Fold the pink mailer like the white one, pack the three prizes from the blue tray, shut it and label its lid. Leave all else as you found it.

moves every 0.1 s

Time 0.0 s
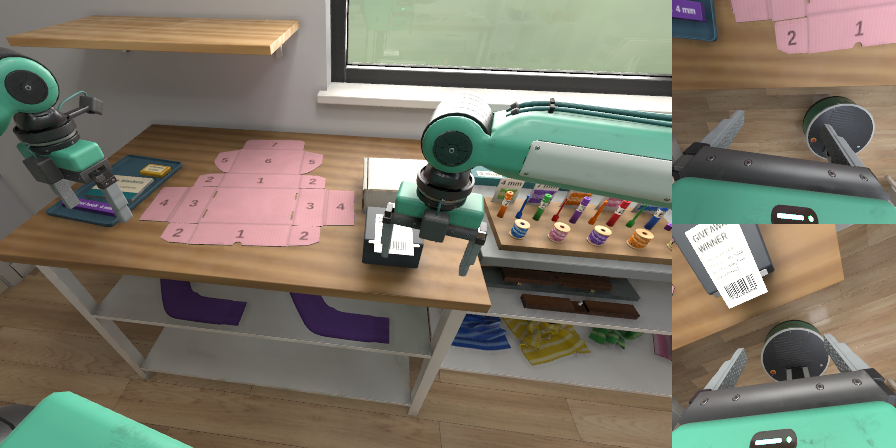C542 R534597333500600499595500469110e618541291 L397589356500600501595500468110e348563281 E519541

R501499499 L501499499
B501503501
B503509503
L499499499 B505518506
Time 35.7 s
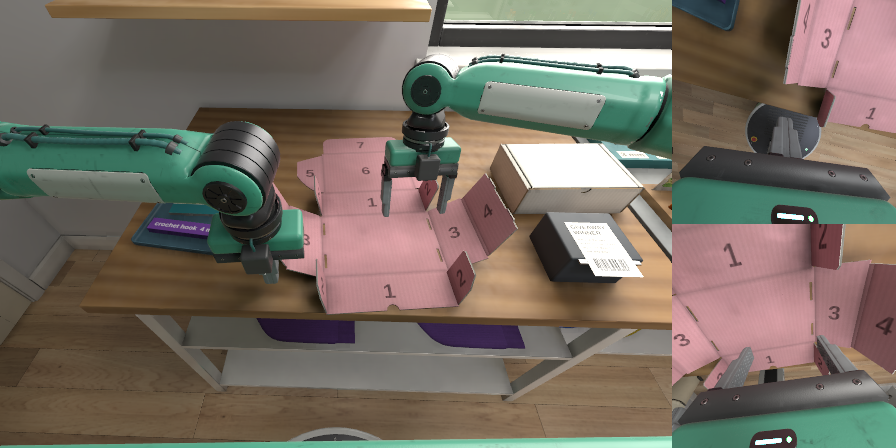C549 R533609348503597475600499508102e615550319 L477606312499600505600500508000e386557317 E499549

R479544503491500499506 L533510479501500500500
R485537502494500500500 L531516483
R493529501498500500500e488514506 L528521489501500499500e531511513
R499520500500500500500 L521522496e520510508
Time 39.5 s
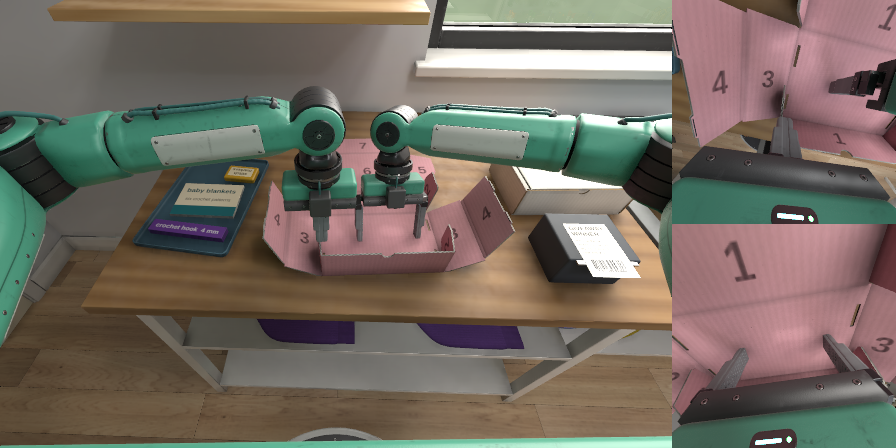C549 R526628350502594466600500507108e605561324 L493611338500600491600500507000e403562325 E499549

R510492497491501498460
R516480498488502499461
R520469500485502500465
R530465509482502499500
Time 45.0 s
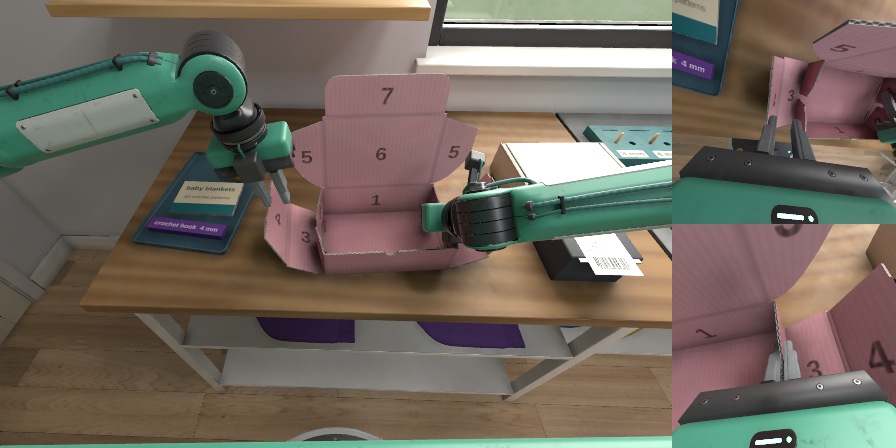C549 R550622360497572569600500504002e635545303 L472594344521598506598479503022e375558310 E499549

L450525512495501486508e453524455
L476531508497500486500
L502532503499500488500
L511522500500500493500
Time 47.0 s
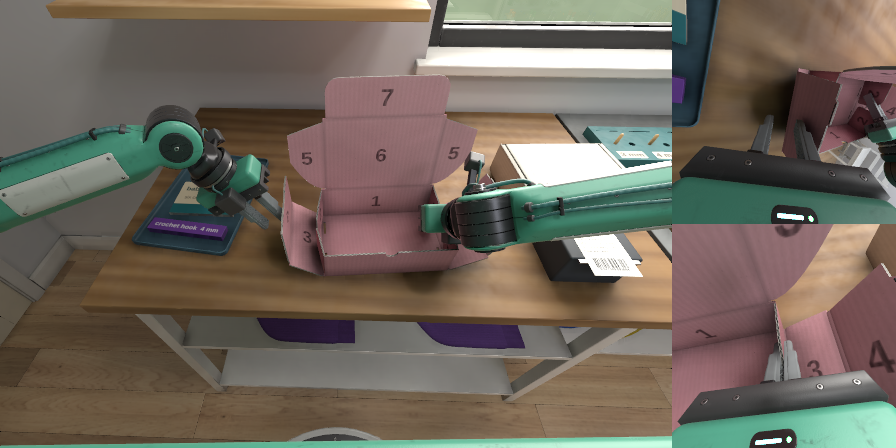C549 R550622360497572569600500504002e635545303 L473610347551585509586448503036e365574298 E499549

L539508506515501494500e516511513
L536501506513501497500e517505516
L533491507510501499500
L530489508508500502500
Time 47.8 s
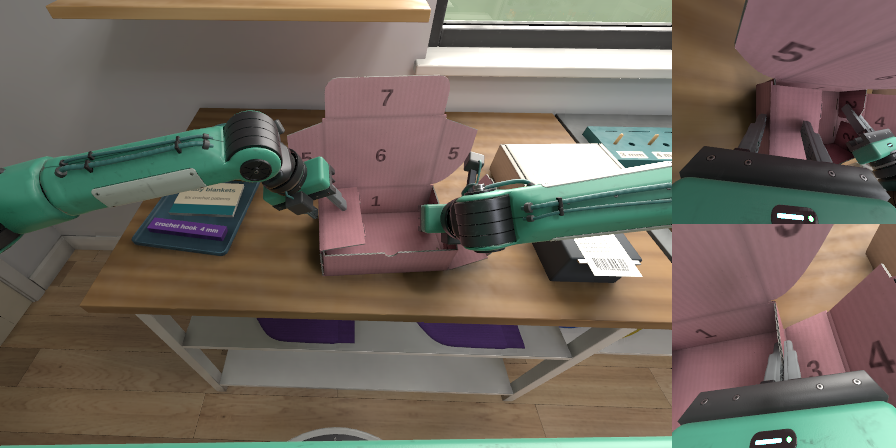C549 R550622360498572569600500504002e634545303 L497610354541586529591459493049e385573316 E499549

L501517505499493523495e540484524
L499521505499493522500e537487520
L498525505499494520492e534492516
L496525503499495515500
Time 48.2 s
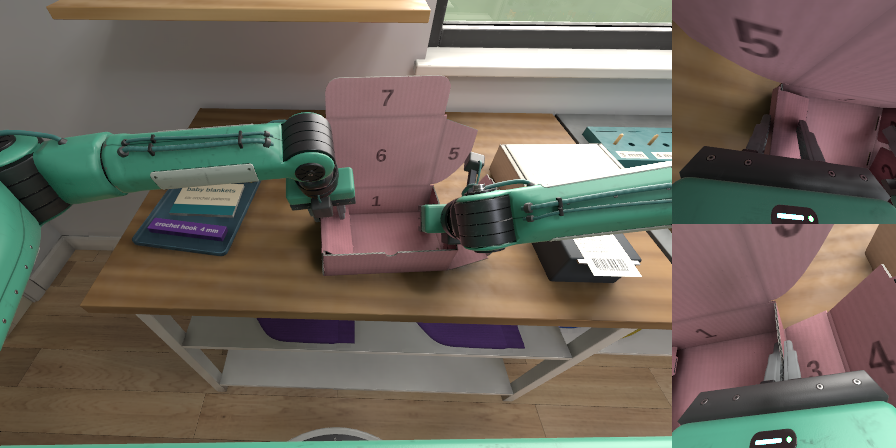C549 R550622360498572569600500504002e634545303 L496618356508595530599490504037e401567325 E499549

L497523502499497510489
L495518501499499505500
L496514500499500501490
L493509500500500499490
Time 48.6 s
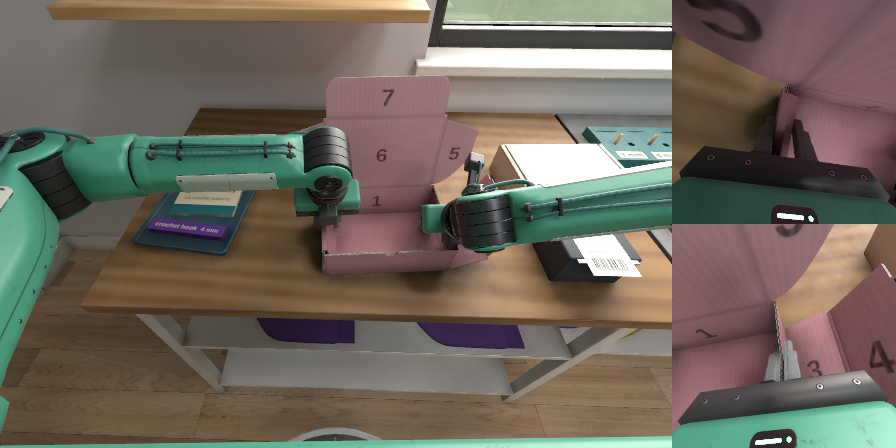C549 R550622360498572569600500503002e634545303 L495623357498596530600500507023e405568326 E499549

L492509500500500500490
L492510500499500502490
L493510500499500502490
L496509500499500502493
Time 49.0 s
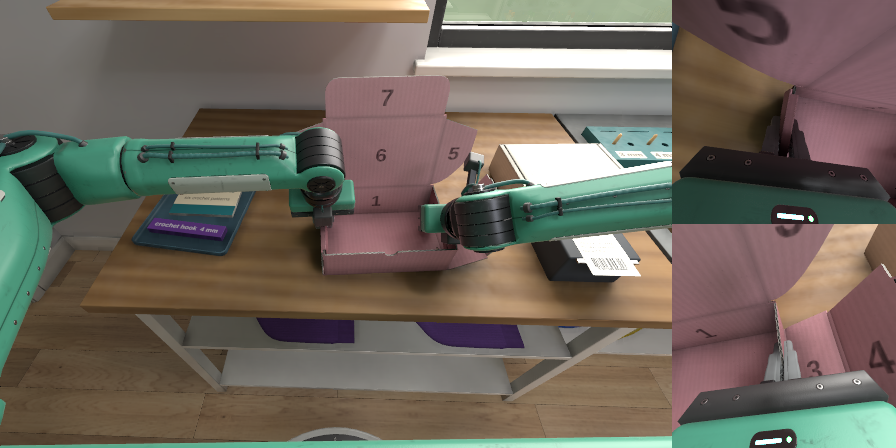C549 R550622360498572569600500504002e634545303 L493624357499595530600499507012e402568325 E499549

hold
L498507500499500500497
L498507500501500500500
L498506500510500501500
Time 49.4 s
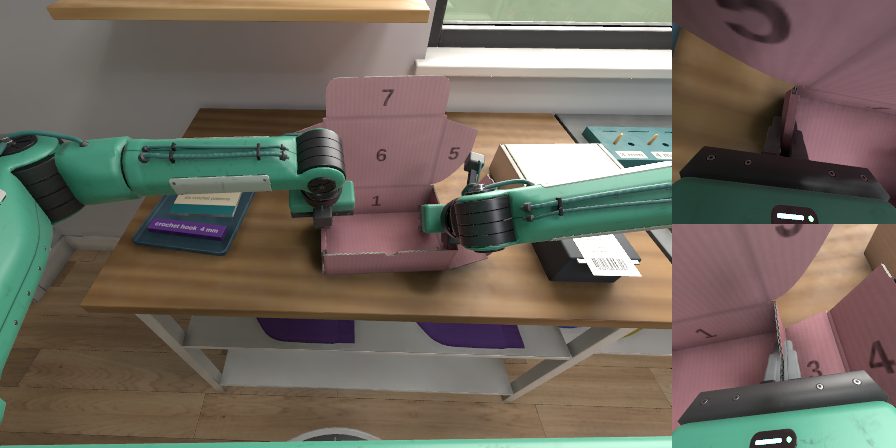C549 R550622360498572569600500504002e634545303 L493624357498595530600500506009e403568325 E499549

L498506500519499501500
L498508498517499500509
L499512497510500500500e501504500
L499516497505501500500
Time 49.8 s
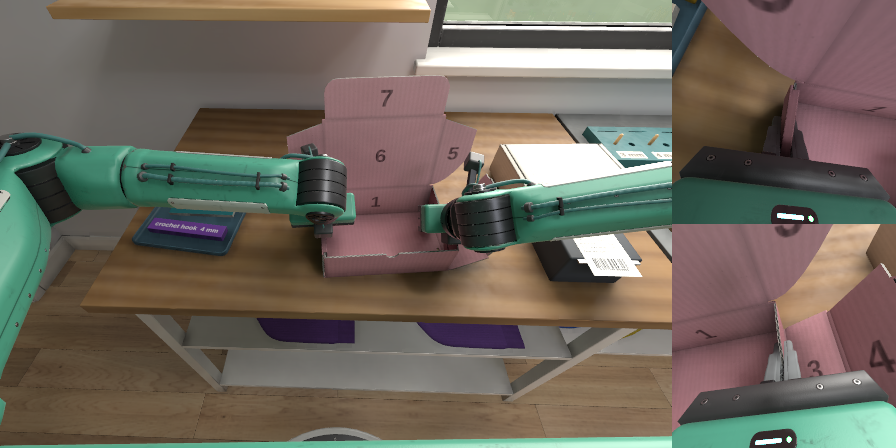C549 R550622360497572569600500504002e634545303 L493625357496587548600500508010e403568325 E499549

L499512498502501500500
hold
L499511498
hold
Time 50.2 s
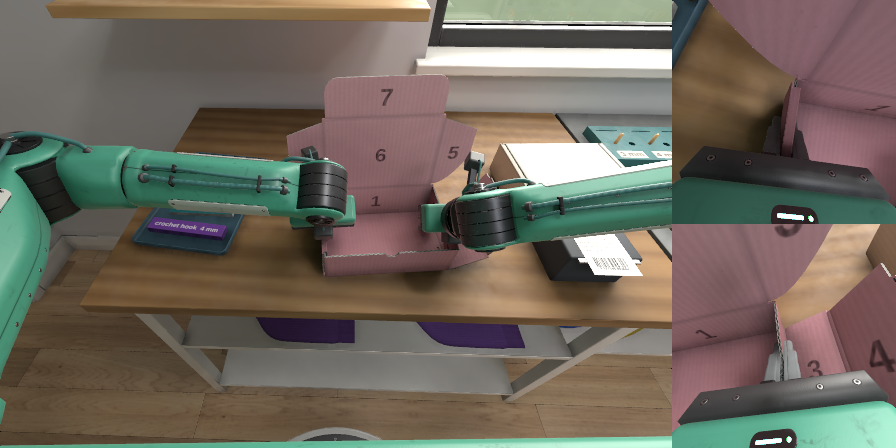C549 R550622360497572569600500504002e634545303 L493625357496588548600500508010e403568325 E499549

hold
R501502501496499500500 L499509499
R501500502493498500510 L499507499
R501500502494498500500
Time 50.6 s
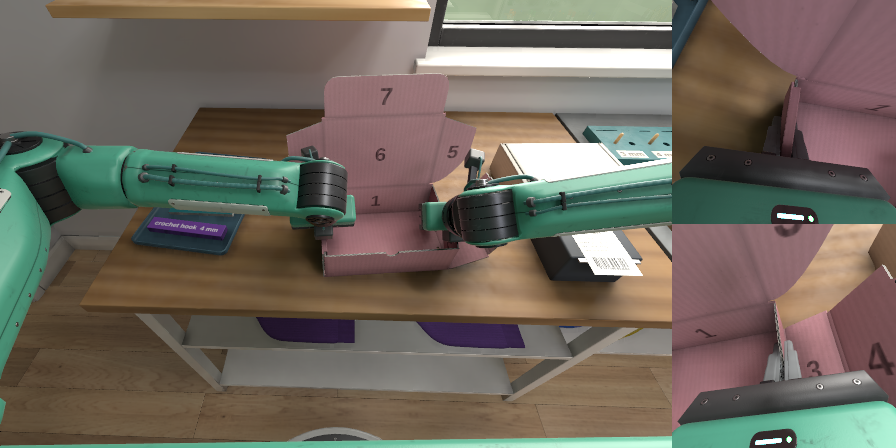C549 R550622360496574567600500506012e635544302 L493625357496588548600500508010e403568325 E499549

hold
R499499499498500500500
R499497497
R500488489e502491496
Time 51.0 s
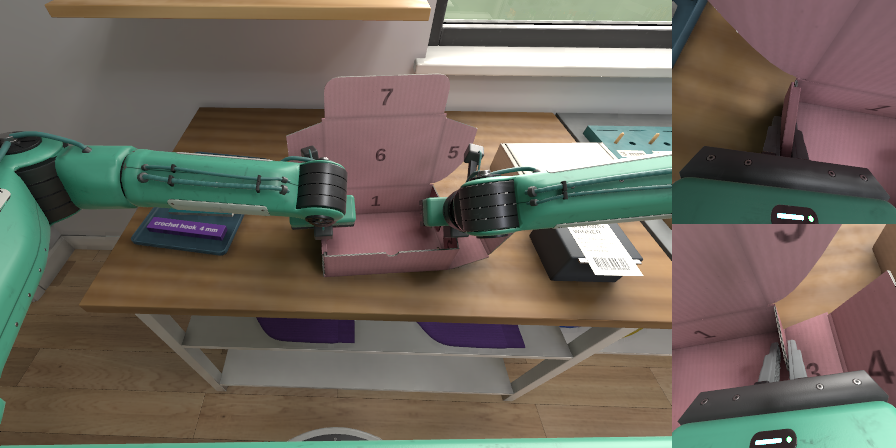C549 R550621360495577564600500507012e635543302 L493625357496588548600500508010e403568325 E499549

R501476480e508486489
R502464472498500500500e512481482
R504459468494500501497e513478476
R509464476485499502500
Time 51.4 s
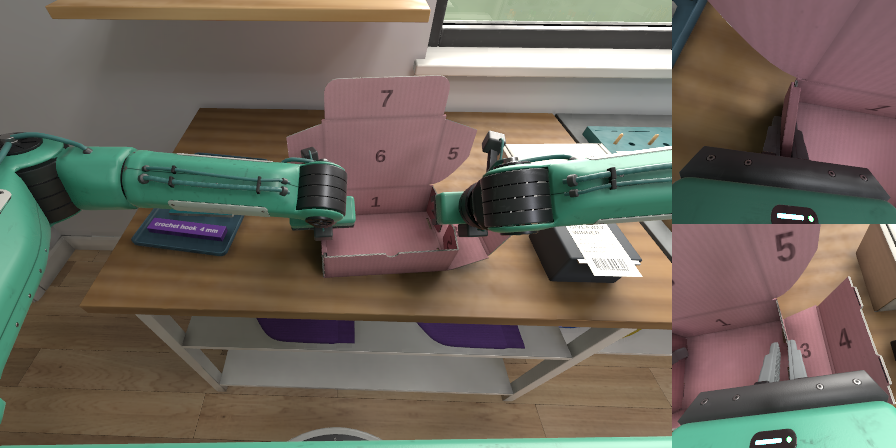C549 R551608349495579561600501507009e639535294 L493626357496588548600500508010e403568325 E499549

R513472486477498503500
R515475492472498504500
R516476494472497505500
R524482498474497507500
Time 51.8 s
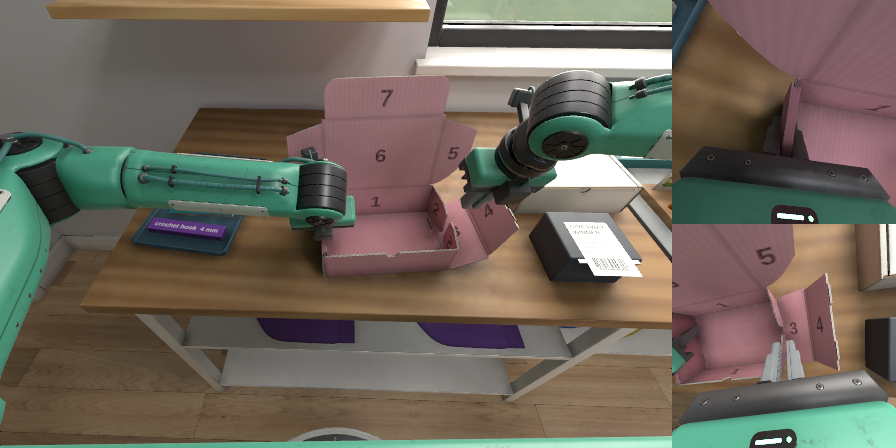C549 R558597345489595528599509509008e644530285 L493626357496588548600500508010e403568325 E499549

R535490503477498508505
R545503509484499508500
R549513513490499509514e515520482
R546522514494499510500e512520485
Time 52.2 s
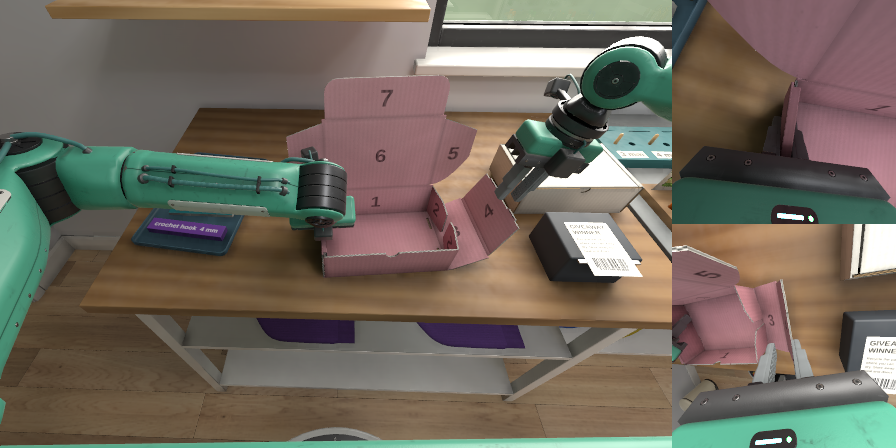C549 R575597348476597503597524507024e651537277 L492626357496588548600500508010e403568325 E499549

R537527513495499511507e508519491
R514531508497500511500
R494529502499500510500 L499507499
R489518499500500506500
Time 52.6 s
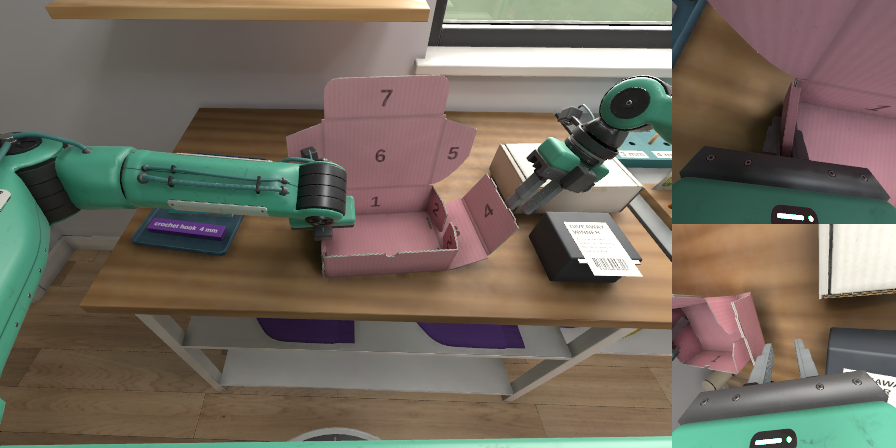C549 R583610352460591497591540506031e653545275 L492626357496588548600500507010e402568325 E499549

hold
hold
R499499499500500500500
hold
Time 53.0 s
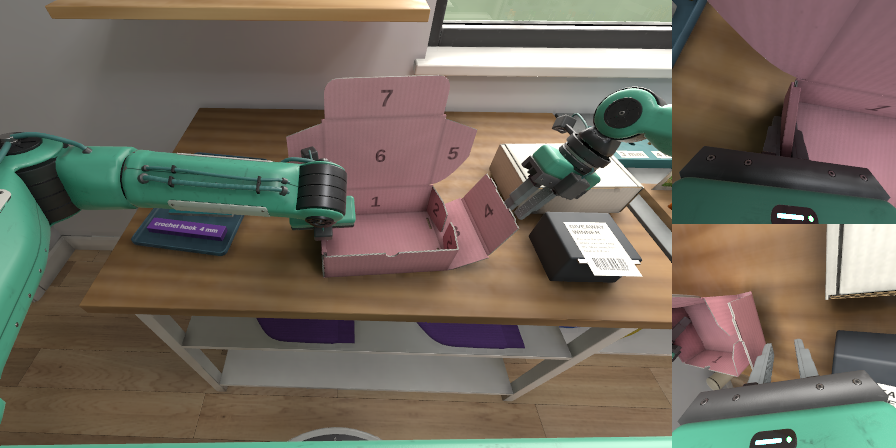C549 R582611352458591497590542506031e653545275 L492626357496588548600500508010e403568325 E499549

R498499500500500500506
R490500500501500503500
R480501500502500506514
R470500499504500508500
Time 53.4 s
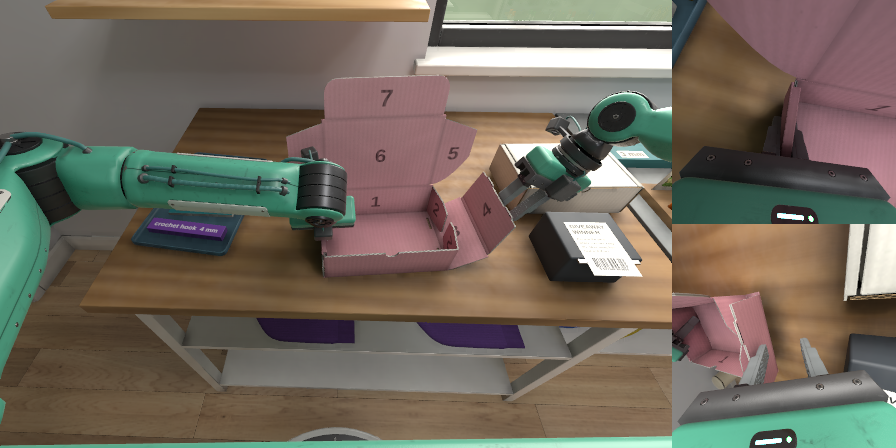C549 R576612352452588499588547507046e653546275 L492626357496588548600500507010e403568325 E499549

R463498499506500509504e496501508
R459501501510499509500
R459505502514499508500
R462500502513499505500
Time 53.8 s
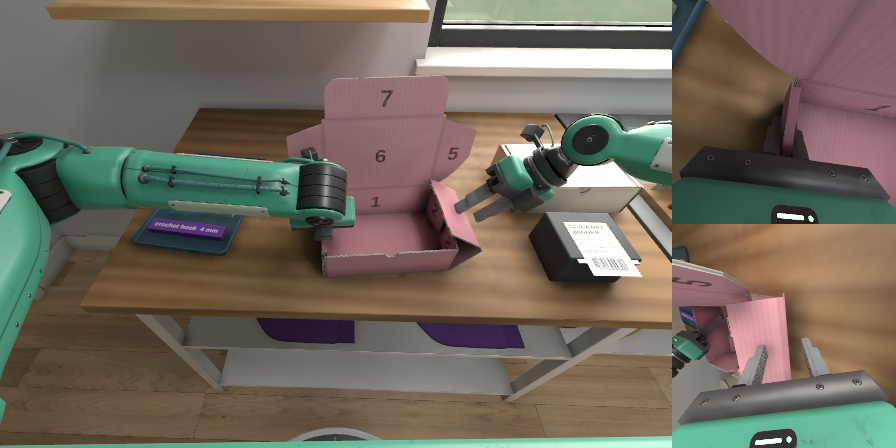C549 R560613353442581512581556516050e652548278 L492626357496588548600500507010e403568325 E499549

R466490503510500502500
R468489505508501499500e489487517
R472493506506501495500e485483522
R480500506503503488500
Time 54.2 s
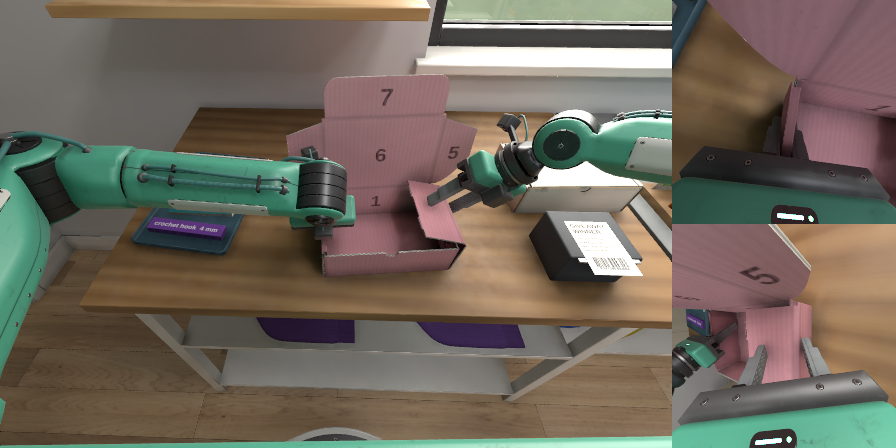C549 R547609355446581521584550521050e648543284 L493625357496588548600500508010e403568325 E499549

R488508506502506482497
R495514506502507478497
R498517505502507477495
R500521506502507478500
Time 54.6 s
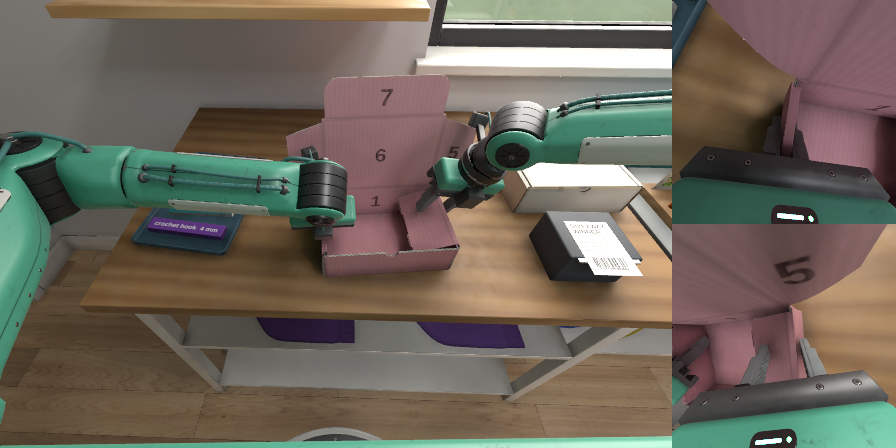C549 R546614357477593527597521513044e636532297 L493625357496588548600500508010e403568325 E499549

R500524506501506481492e470499532
R502524504501505485500e477507526
R502524503500503490489
R504519502500502495500
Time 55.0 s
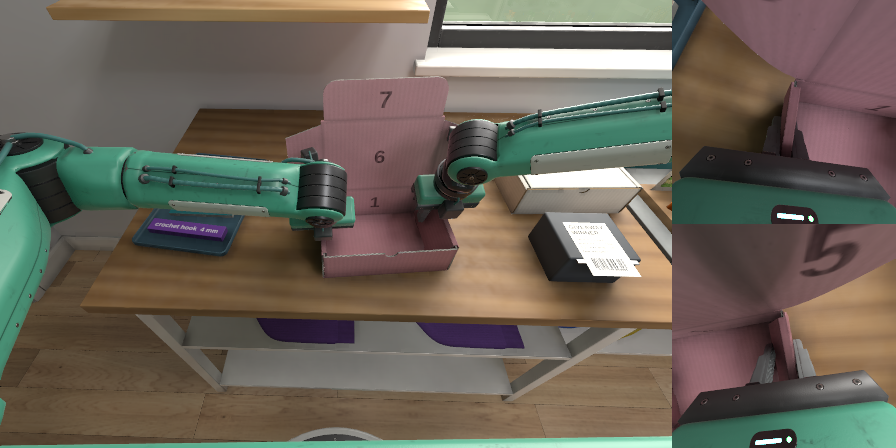C549 R547623359498595530600500507028e626532307 L492626357496588548600501508010e403568325 E499549

R503514501500500499490
R506510500499500500490
R508510500499500499490
R508510500499500499490
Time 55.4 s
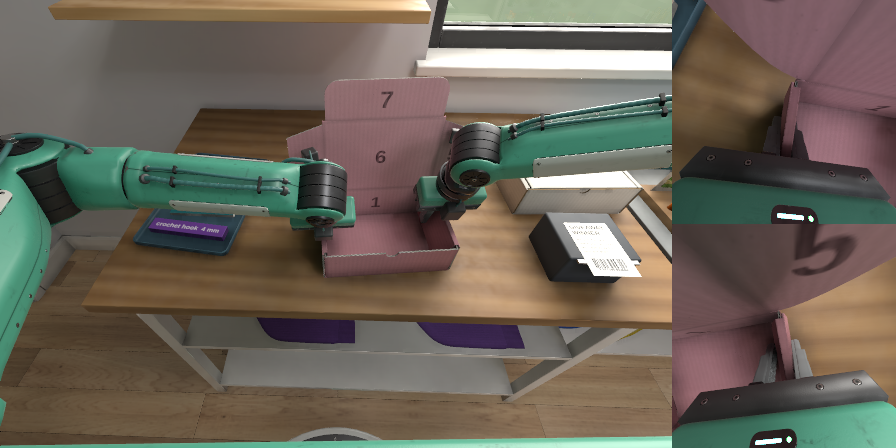C549 R549624360496595530600502507020e628534307 L493626358496588548600500508010e403568326 E499549

R507510500501500498490
R505510500510500498491e505515499
R504509500518501498500e511523496
R502511500516501499496
